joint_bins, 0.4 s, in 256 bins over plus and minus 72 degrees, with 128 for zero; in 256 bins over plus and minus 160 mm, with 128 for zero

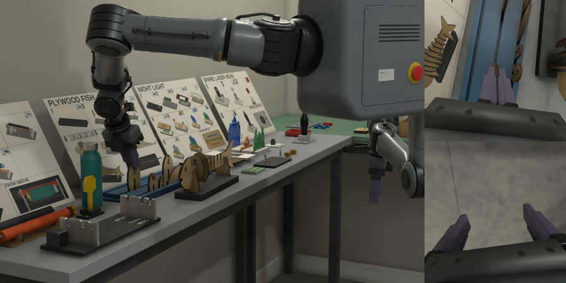R joints -10 -4 29 118 15 -103 99, 324 -431 812, 9 -1 -100, 60 -80 6, 94. L joints 103 51 -125 89 -37 20 -109, 584 266 950, 22 -45 -87, -90 -44 0, 5. Torso joints 517. Base. Camera -1063 1220 1321, 79 -59 -16, -60 -80 -1

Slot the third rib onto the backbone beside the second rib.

128 128 128 128 128 128 128 255 143 134 137 150 113 112 162 1 128 128 128 128
